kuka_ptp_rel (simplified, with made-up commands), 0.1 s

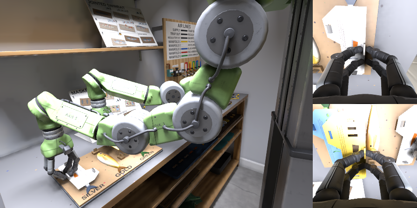R joints -28 29 34 48 124 143 79, 563 66 90, 0 1 -100, 29 96 0, 0, tips 18 -6 146, 18 7 147, -18 3 145, -18 -6 146. L joints 6 18 41 48 52 -136 -61, 596 247 42, 0 -1 -100, 28 96 -1, 7, tips 18 10 146, 18 -13 146, -18 -8 146, -18 10 145. Torso joints 673. Base. Camera 62 570 439, 41 -86 -29, -91 -42 -6

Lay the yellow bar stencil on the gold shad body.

L: GRIP(16.7)
L: SET_index({index_x 0.0, index_y 1.2, index_z -0.7})
